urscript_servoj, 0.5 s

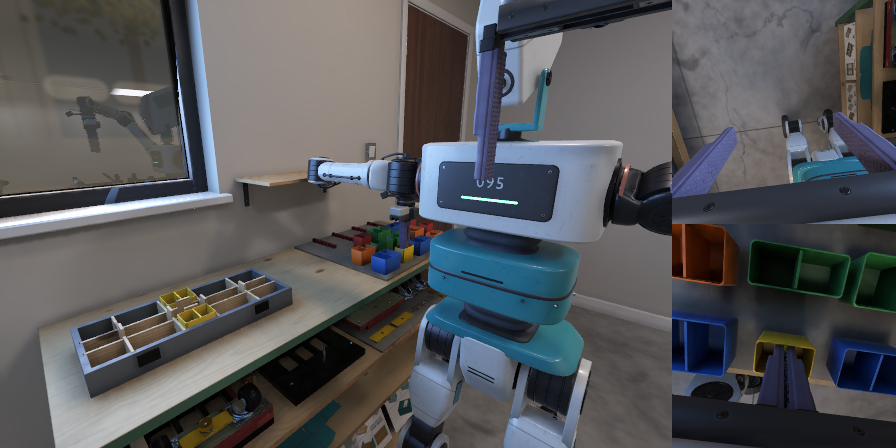R joints 96 85 93 133 -84 -83 -128, -188 -382 53, 0 0 -100, -100 0 0, 2. L joints 152 22 -124 79 -36 100 -136, 414 150 413, 0 0 -100, 0 -100 0, 128. Torso joints 383. Base. Camera 753 197 443, -69 -68 -26, -70 72 -2
servoj([1.6703, 1.4810, 1.6207, 2.3274, -1.4716, -1.4546, -2.2422]) # right
rq_move(251) # right
servoj([2.6604, 0.3920, -2.1612, 1.3802, -0.6217, 1.7502, -2.3756]) # left
rq_move(0) # left
set_torso([0.383])
set_base([0.000, 0.000, 0.0000])

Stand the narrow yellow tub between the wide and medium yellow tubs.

servoj([1.5467, 1.4269, 1.4623, 2.3474, -1.6580, -1.6645, -2.2064]) # right
rq_move(255) # right
servoj([2.6589, 0.3907, -2.1614, 1.3780, -0.6219, 1.7505, -2.3764]) # left
